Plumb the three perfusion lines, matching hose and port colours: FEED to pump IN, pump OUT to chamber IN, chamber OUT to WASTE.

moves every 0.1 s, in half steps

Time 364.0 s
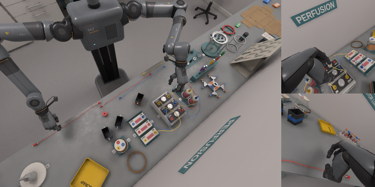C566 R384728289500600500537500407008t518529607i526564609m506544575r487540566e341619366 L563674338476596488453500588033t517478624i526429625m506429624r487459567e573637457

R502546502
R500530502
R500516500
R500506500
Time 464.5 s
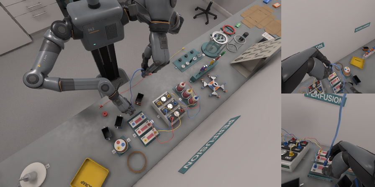C566 R502703313544589508546485412032t516523623i526571625m506571625r487540567e378659333 L515601316462591482453497588000t517461623i524442627m506469613r486457556e554620404

Rt500505500i499494500m500495500
Rt500505500i499494500m500495500
Rt500504500i499494500m500495500
Rt500503500i499494500m500495500
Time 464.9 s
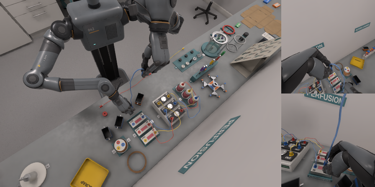C566 R502703313544589508546485412020t517528623i525564625m506566625r487540567e378659333 L515601316462591482453497588000t517461623i524442627m506469613r486457556e554620404

Rt500503500i499494500m500495500
Rt500504500i499493500m500495500
Rt500504500i499493500m500495500
Rt500504500i499493499m500494500 Lt507459475
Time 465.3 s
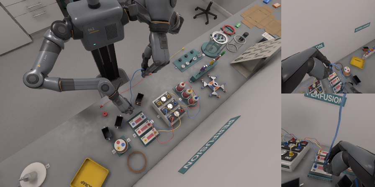C566 R502703313544589508546485412010t517531624i524557626m506559625r487540567e378659333 L515601316462591482453497588000t517461623i524442627m506469613r486457556e554620404

Rt500499500i500498499m500494500
Rm500494500
Rt502511497i499493498m500496498r500500499
Rt504532487i499483493m500489492r500500497
